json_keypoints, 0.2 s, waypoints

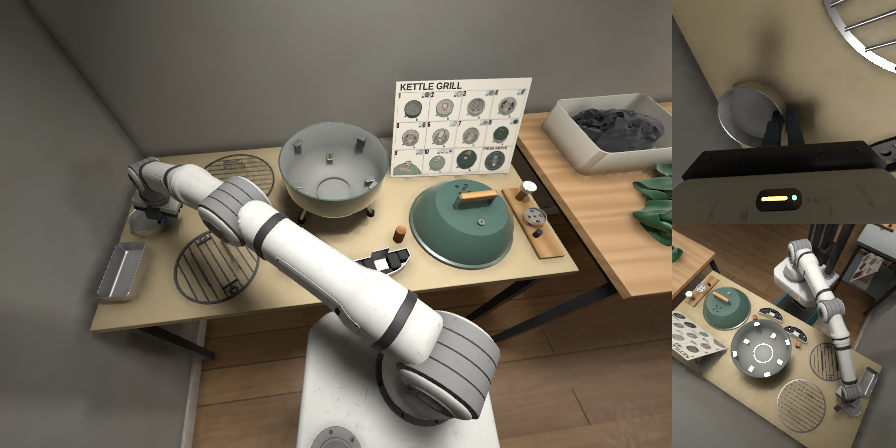R 446 715 761, 0 32 -95, 0 -95 -32, 8. Camera -6 155 1490, 54 3 -84, 6 -100 0
{"arm": {"points": [446.4, 676.1, 874.2, 446.3, 728.1, 765.1, 446.2, 701.7, 756.1]}}

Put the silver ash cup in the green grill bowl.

{"arm": {"points": [447.1, 675.1, 888.5, 447.0, 723.6, 778.2, 447.0, 704.4, 771.6]}}
